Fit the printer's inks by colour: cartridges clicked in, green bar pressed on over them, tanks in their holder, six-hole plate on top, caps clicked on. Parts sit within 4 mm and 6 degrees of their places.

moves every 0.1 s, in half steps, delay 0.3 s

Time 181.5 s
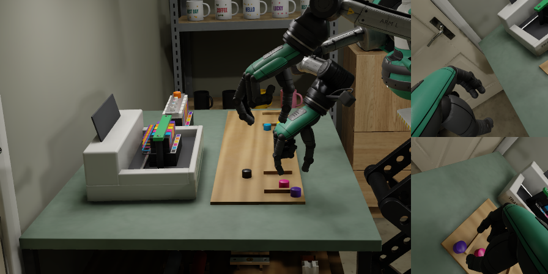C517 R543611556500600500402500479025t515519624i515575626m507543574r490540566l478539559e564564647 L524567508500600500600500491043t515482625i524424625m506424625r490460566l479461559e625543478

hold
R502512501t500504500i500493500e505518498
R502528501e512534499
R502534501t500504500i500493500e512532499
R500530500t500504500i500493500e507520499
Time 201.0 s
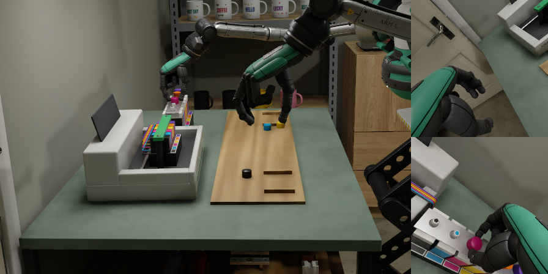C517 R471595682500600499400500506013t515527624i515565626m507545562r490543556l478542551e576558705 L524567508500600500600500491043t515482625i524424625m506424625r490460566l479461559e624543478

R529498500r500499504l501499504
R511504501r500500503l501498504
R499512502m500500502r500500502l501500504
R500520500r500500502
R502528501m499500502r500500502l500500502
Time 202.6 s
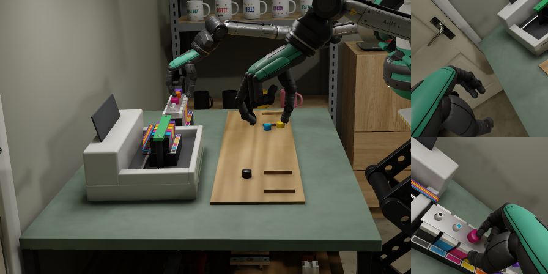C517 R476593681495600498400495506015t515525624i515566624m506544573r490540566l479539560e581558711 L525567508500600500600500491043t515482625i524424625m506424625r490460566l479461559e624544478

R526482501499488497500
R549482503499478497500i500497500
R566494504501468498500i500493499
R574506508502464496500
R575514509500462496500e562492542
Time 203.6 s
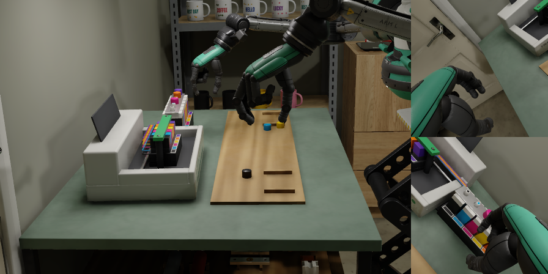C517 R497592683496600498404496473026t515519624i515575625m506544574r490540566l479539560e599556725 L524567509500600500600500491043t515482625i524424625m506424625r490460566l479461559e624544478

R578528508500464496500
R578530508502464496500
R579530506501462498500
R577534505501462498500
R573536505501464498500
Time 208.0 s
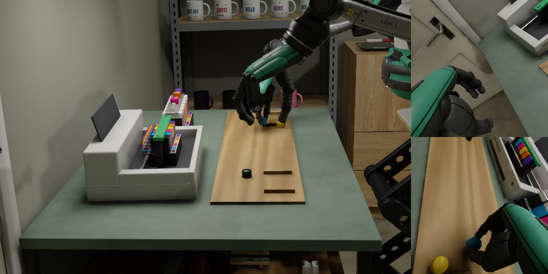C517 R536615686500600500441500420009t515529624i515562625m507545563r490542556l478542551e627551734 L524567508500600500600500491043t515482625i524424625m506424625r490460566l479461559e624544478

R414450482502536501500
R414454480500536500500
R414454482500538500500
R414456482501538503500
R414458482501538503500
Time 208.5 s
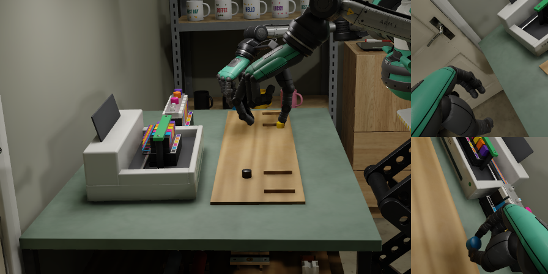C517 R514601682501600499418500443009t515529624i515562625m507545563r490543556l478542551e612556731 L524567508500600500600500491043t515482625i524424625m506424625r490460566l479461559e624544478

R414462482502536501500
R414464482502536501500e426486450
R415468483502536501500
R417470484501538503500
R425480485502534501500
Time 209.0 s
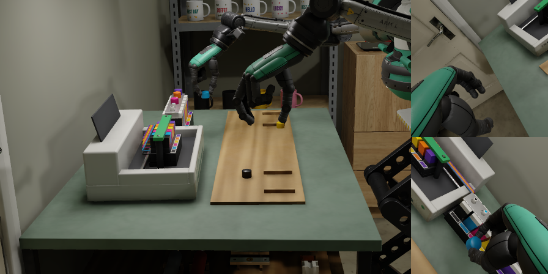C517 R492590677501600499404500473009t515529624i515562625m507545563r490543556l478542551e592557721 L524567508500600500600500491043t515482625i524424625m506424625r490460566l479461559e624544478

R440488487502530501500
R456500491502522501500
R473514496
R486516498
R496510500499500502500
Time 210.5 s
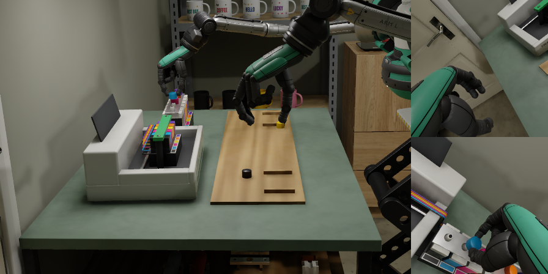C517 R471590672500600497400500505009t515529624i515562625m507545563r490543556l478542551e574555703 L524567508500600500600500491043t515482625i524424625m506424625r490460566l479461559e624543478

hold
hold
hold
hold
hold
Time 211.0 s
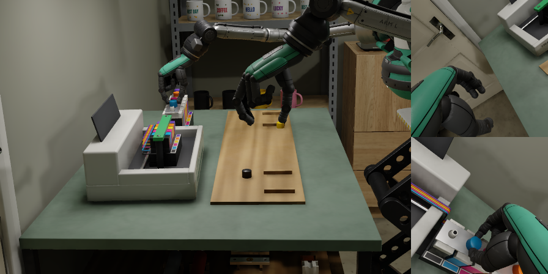C517 R471595672500600497400500505009t515529624i515562625m507545563r490543556l478542551e574558703 L524567508500600500600500491043t515482625i524424625m506424625r490460566l479461559e624543478

R500498500
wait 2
R502498501
hold
Rt502513496i502488496
R500502500t501504499i501496499
R500504500t500499500i500501500
Rt500499500i500501500
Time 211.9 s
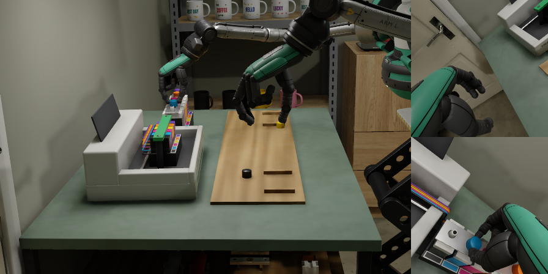C517 R471595672500600497400500505009t515530624i515562625m507545563r490543556l478542551e575557703 L524567508500600500600500491043t515482625i524424625m506424625r490460566l479461559e624543478

Rt500498500i500502500
R500498500t500498500i500502500
R500496500t500497500i500503500
R503482499t500498500m500500501
R507472499t500499500i500502500m500499505r500497503l500500503
R524476500i500502500m500498507r500498506l501498505e514488522
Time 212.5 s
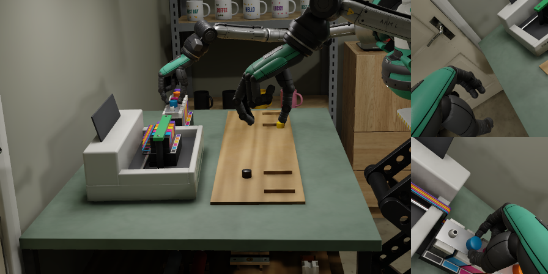C517 R471595672500600497400500505013t515527624i516565625m507545563r490543556l478542551e575558703 L524567508500600500600500491043t515482625i524424625m506424625r490460566l479461559e624543478

R538490500m500498508r500499505l501497506e524494533
R530500501m499500506r500500503
R513504500r500500502l500500502
R501510498r500500502l500500502
R498518499m500500502r500500502
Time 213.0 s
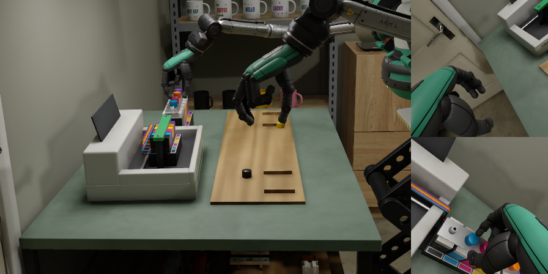C517 R475591672499600497400499506016t515525624i516568625m507543570r490540561l479540556e577556707 L524567508500600500600500491043t515482625i524424625m506424625r490460566l479461559e624543478

R500526500i499500500r500500502
R502536501r500500502
R502542501
R501548503i500502501
hold
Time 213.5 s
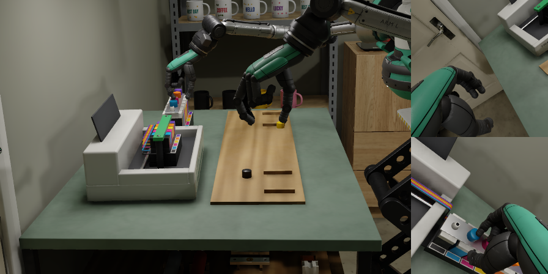C517 R476592672498600497400498505015t515525624i515567625m506543574r490540564l478539559e578557708 L524567508500600500600500491043t515482625i524424625m506424625r490460566l479461559e624543478

hold
Ri500504502
R504546502
R504542502t500496500i499510502
R502522501501500494500t500494500i499514502
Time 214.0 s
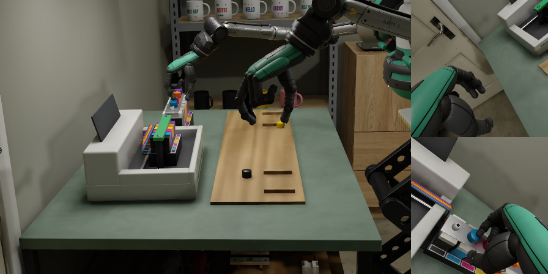C517 R476593672495600497400495505015t515525624i515566624m506543574r490540566l478539559e579558708 L525567508500600500600500491043t515482625i524424625m506424625r490460566l479461559e624543478

R504498502500500500500i500515502
R515486505i500515502
R537480511496500498500
R571484518495500497500i500497500
R596498525493500497500i500493499
R606510529490500498500e589492565
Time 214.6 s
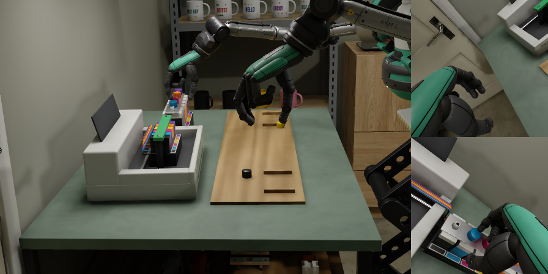C517 R477592672494600497400494506027t515519624i515580626m506543574r490540566l478539559e581558710 L524567508500600500600500491043t515482625i524424625m506424625r490460566l479461559e624544478

R606518529490498498500
R604524528491498496500i500499500
R604526528491500496500
R604526528491500496500
R606528527490500498500
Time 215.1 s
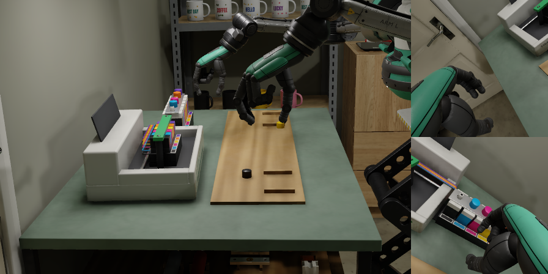C517 R500592678495599490400495506026t515519624i515576625m506543574r490540566l478539559e600556725 L524567509500600500600500491043t515482625i524424625m506424625r490460566l479461559e624544478

R605530527490498498500
R602534528490498498500
R600538527491500496500
R598540526491500496500
R584538524493500497500
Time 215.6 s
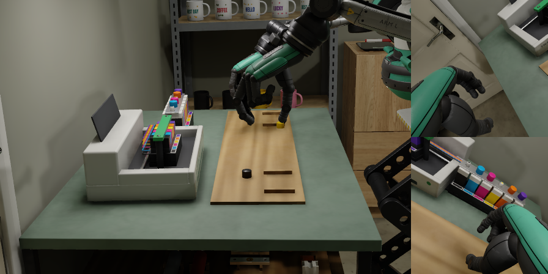C517 R527599685497598483400498506025t515519624i515575625m506543574r490540566l478539559e627548734 L524567508500600500600500491043t515482625i524424625m506424625r490460566l479461559e624544478

R564536519494500499500e551466486
R540534510e530488492
R520530505e510498498
R508520502
hold
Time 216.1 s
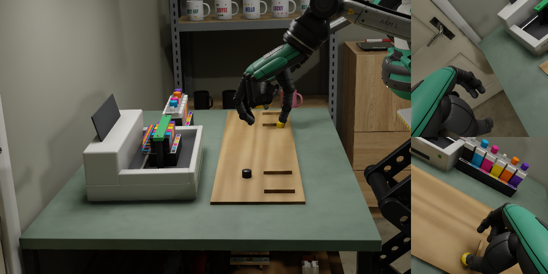C517 R549609692498597476400500506025t515519624i515575625m506543574r490540566l478539559e649534732 L524567508500600500600500491043t515482625i524424625m506424625r490460566l479461559e624544478

hold
hold
R497514501t500502500i500497500
R497530501t500504500i500495500
R497536501t500504500
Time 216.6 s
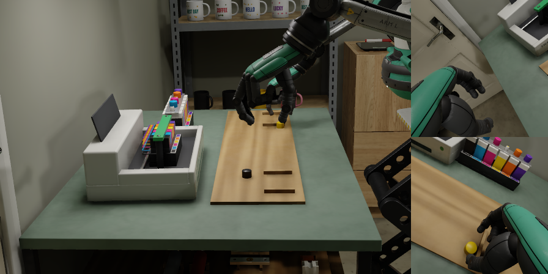C517 R552613692498597476400500506025t515519624i515575625m506543574r490540566l478539559e650534732 L524567508500600500600500491043t515482625i524424625m506424625r490460566l479461559e624543478

R500530500t500504500i500495500
R500522500t500504500i500495500
R502514501i500495500
R502508501t500504500i500495500
R500504500t500504500i500495500
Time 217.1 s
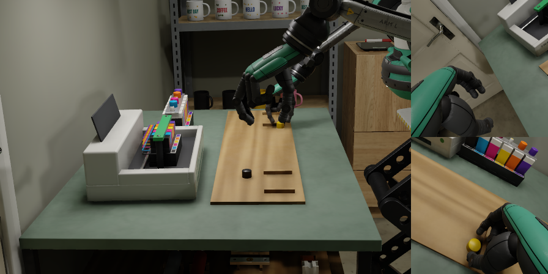C517 R552620692498597476400500506018t515523624i515570625m506543574r490540566l478539559e647536733 L524567509500600500600500491043t515482625i524424625m506424625r490460566l479461559e624543478

Rt500504500i500495500
Rt500504500i500494500
Rt500503499i500495498
Rt500510497i501490496m500500497r500500498l501500498
Rt501517495i503485494r500500497
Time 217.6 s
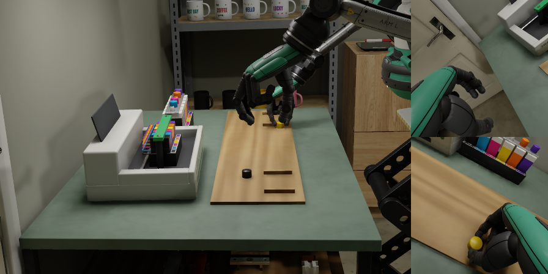C517 R552622693498597476400500506011t515528624i515563626m506543574r490540566l478539559e646537733 L524567508500600500600500491043t515482625i524424625m506424625r490460566l479461559e624543478

Rm500500497l501500497
R498496499t502517495i503485495m500500497r500500497
R491480500m500500497r500500497l501500498
R478460501m500500497l500500498
R451448501m500500497r500501497l500500498
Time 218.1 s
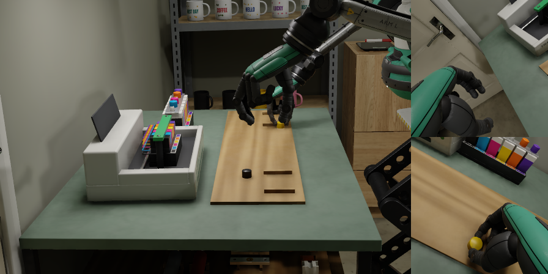C517 R552622693498597476400500506009t515529624i516561625m506544571r490540563l479539556e646537733 L524567508500600500600500491043t515482625i524424625m506424625r490460566l479461559e624543478

R425444500
R411446501m500500497r500501497l500501498
R407448501
R407452501t503516495m500500497r500501498l500501498
R407452501
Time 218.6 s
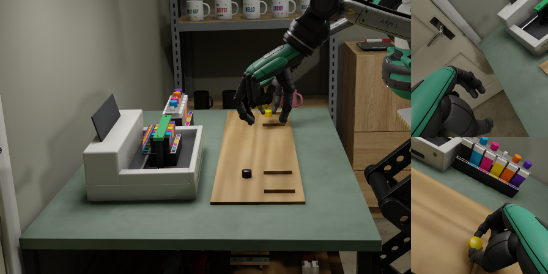C517 R540610692498597476400500506008t515529624i517562625m506544567r490541559l479539554e642539734 L524567508500600500600500491043t515482625i524424625m506424625r490460566l479461559e624543478

R405454500
R403456499m500501499r500501499l500501499
R402460501e409524478
R402460501
R402462501502500501500
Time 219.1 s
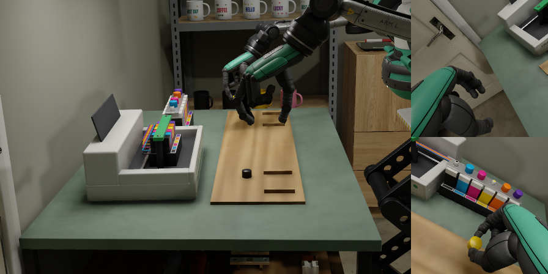C517 R516598692499597475400500505008t516529624i517562625m506544564r490542557l478541551e623550734 L524567508500600500600500491043t515482625i524424625m506424625r490460566l479461559e624543478

R402464501
R402466501
R402470501502502501500
R413478502
R428488502
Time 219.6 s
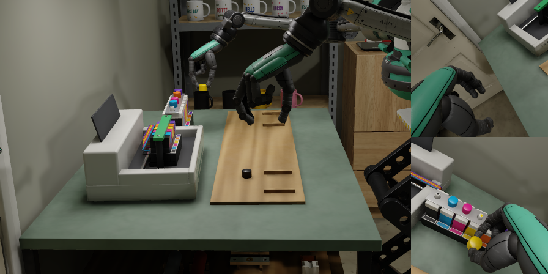C517 R490588692500597475400501505009t516529624i517562625m506545563r490542556l478542551e598555725 L524567508500600500600500491043t515482625i524424625m506424625r490460566l479461559e624544478

R453504502
R474516503
R491514505
hold
hold
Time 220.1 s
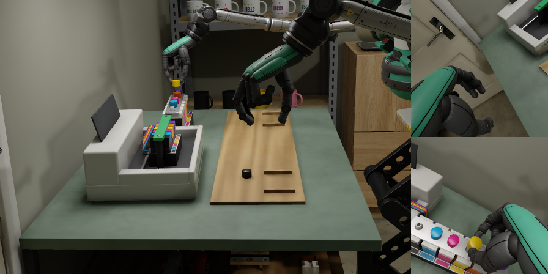C517 R472585692500597475400501505009t516529624i517562625m506545563r490542556l478542551e580554710 L524567508500600500600500491043t515482625i524424625m506424625r490460566l479461559e624544478

R500500500
R500502500
R499508502
R501516503498500499500
R501524503
R500532500e504506502
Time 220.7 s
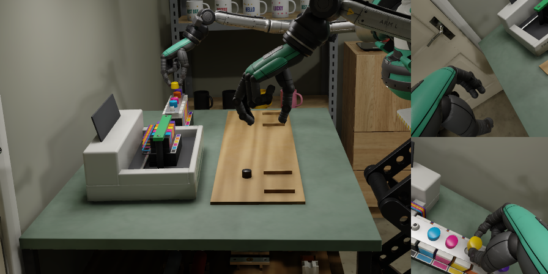C517 R471586692499597476400501506009t516529624i517562625m506545563r490542556l478542551e579554710 L524567508500600500600500491043t515482625i524424625m506424625r490460566l479461559e624544478

R500534500t503516495
R502532501
R502520501
hold
hold
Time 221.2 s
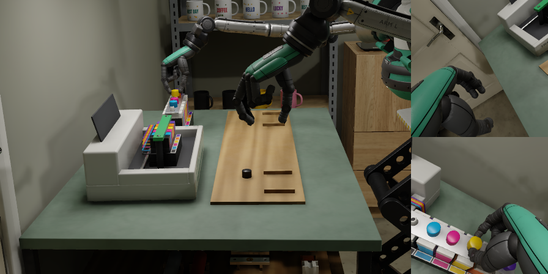C517 R471593692500597475400501506009t516529624i517562625m506545563r490542556l478542551e580556710 L524567508500600500600500491043t515482625i524424625m506424625r490460566l479461559e624544478

hold
R500502500t501508498i500492498
R500504500t500499500i500499500
Ri500501500
Rt500499500i501501500
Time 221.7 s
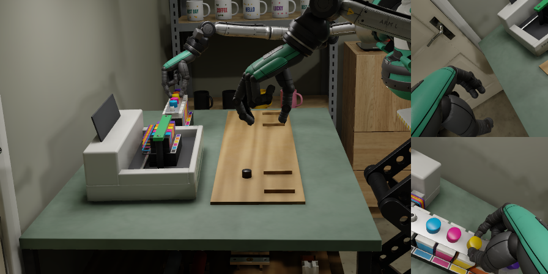C517 R471595693499597475400501506009t517529624i517562625m506545563r490542556l478542551e580557710 L524567508500600500600500491043t515482625i524424625m506424625r490460566l479461559e624544478

R500500500t500499500i500502500
R500496500503500499500t500498500i500502500
R501482498515500500500i500502500
R507470494527500499500i500502500m500500501
R524474491533500500500t499500500i499502500m500499505r500498503l500499501
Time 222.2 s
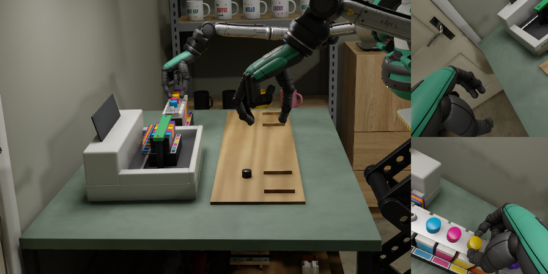C517 R471596693500597475400501506012t517527624i517564626m506545563r490542556l478542551e580557710 L524567508500600500600500491043t515482625i524424625m506424625r490460566l479461559e624544478

R539486492533500500500i499502500m500500506r500498506l501498505
R531496495522500499500m500500506r500499505
R512498499t499500500i499501500m500500506r500500503l501498504
Rm500499504r500500502l500499504
Rm500499503r500500502l500500504
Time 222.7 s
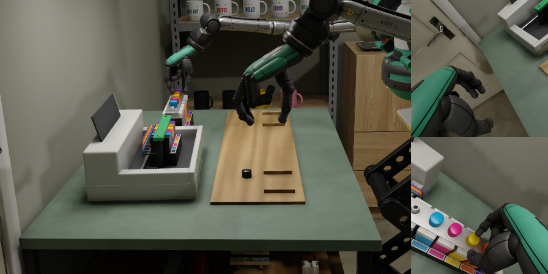C517 R476591692499600497400500506015t516526624i516567626m506544567r490541559l478540552e582554713 L524567508500600500600500491043t515482625i524424625m506424625r490460566l479461559e624544478

Rm500500502r500500502
Rr500500502
R502504501r500500502
R500510500
R500518500r500500501
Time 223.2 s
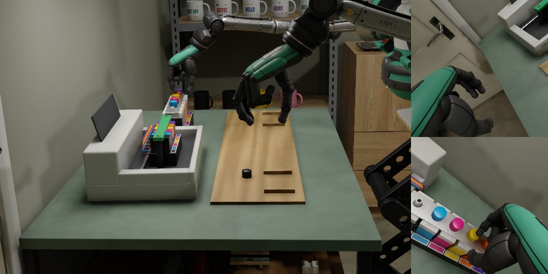C517 R477591692500600500400500506015t515526624i515569626m506543573r490541563l478539559e583554714 L524567508500600500600500491043t515482625i524424625m506424625r490460566l479461559e624544478

R500524500
R502532501
R502540501500498496500
R502544501
R503548504i500503501
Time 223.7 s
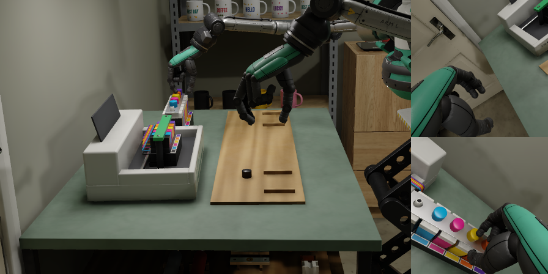C517 R477592692498600500400498506015t515526624i515567625m506543574r490541565l478539560e583554714 L524567508500600500600500491043t515482625i524424625m506424625r490460566l479461559e624544478

R504550502
R504550502i500504502
Ri500505502
hold
Ri500506503
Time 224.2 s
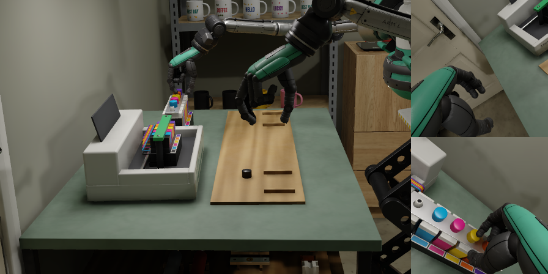C517 R477593692496600500400496505014t515525624i515566624m506543574r490541565l479539560e584555714 L525567508499600500600501491043t515482625i524424625m506424625r490460566l479461559e624544478

R504534502502500492500t500493500i500514502
R502510501500500496500i501516502
R501488494498500499500i501517502e502488505
R503470479i500515501
R517460455501502498500i499501500
R534468423501506498500i499493499
